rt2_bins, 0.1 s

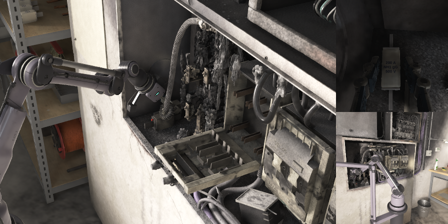R 643 263 41, 64 4 -77, 5 -100 -1, 42. Camera 9 -902 935, 39 72 -57, 88 -47 1

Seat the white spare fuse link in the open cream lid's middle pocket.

0 128 128 129 127 126 128 216
